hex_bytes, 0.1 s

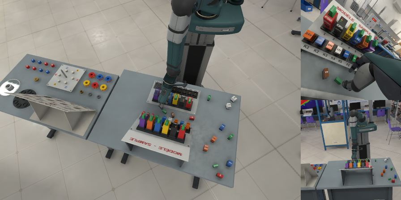R 43 956 533, 5 100 -4, -62 0 -78, 18, tips 15 24 124, 15 70 125, 6 43 74. Base. Camera 1044, -4 86 52, 100 5 0

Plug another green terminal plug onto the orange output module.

80580289C800800800D4680E7EC800801816801800800800800800800
